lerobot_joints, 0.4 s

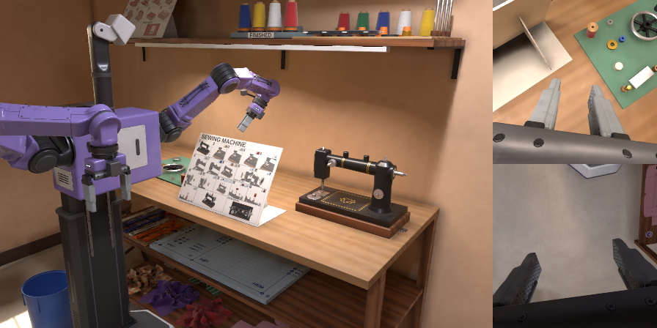R joints 151 58 49 129 -28 -101 90, 368 -211 1035, 0 0 -100, 0 100 0, 94. L joints 136 22 -86 86 61 -125 -9, 140 611 1071, -37 -47 -80, -72 69 -7, 38. Torso joints 707. Base. Camera 1287 -773 1445, -60 74 -29, 78 63 1
{"right_j1.pos": 151.1, "right_j2.pos": 58.5, "right_j3.pos": 48.9, "right_j4.pos": 129.3, "right_j5.pos": -27.8, "right_j6.pos": -101.5, "right_j7.pos": 89.5, "right_grip.pos": 100, "left_j1.pos": 136.4, "left_j2.pos": 22.0, "left_j3.pos": -85.7, "left_j4.pos": 85.7, "left_j5.pos": 61.0, "left_j6.pos": -124.6, "left_j7.pos": -9.1, "left_grip.pos": 40, "t1.pos": 707.3, "forward.pos": 0.0, "left.pos": 0.0, "turn_left.pos": 0.0}

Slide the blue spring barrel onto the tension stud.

{"right_j1.pos": 151.1, "right_j2.pos": 58.5, "right_j3.pos": 49.0, "right_j4.pos": 129.3, "right_j5.pos": -27.7, "right_j6.pos": -101.6, "right_j7.pos": 89.5, "right_grip.pos": 100, "left_j1.pos": 137.5, "left_j2.pos": 30.0, "left_j3.pos": -97.5, "left_j4.pos": 92.7, "left_j5.pos": 66.6, "left_j6.pos": -112.6, "left_j7.pos": -2.2, "left_grip.pos": 40, "t1.pos": 706.8, "forward.pos": 0.0, "left.pos": 0.0, "turn_left.pos": 0.0}
